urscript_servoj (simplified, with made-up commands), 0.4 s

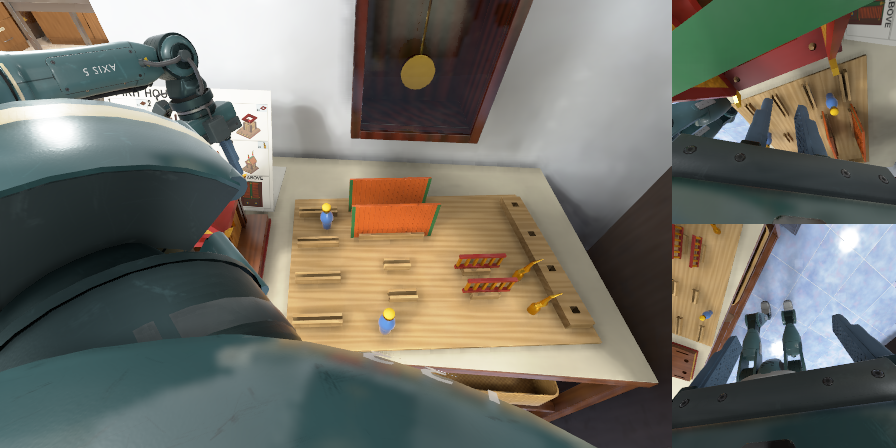R joints 126 44 -98 109 -60 97 -114, 382 -166 455, 0 0 -100, 0 -100 0, 110. L joints 87 113 -97 101 -75 81 87, 241 553 230, 6 -26 -96, 98 22 0, 28. Torso joints 462. Base. Head 49 49. Camera 81 59 627, 44 50 -75, 75 -66 0
right: servoj([2.1957, 0.7632, -1.7121, 1.9074, -1.0493, 1.7015, -1.9951])
right: rq_move(0)
left: servoj([1.5170, 1.9807, -1.6864, 1.7545, -1.3047, 1.4076, 1.5202])
left: rq_move(190)
set_torso([0.462])
set_base([0.000, 0.000, 0.0000])
set_head([0.8509, 0.8484])

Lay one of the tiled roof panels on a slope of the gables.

right: servoj([2.1980, 0.7640, -1.7108, 1.9113, -1.0478, 1.7017, -1.9918])
left: servoj([1.5174, 1.9842, -1.6856, 1.7563, -1.3051, 1.4082, 1.5168])
set_base([0.021, -0.016, -0.1317])
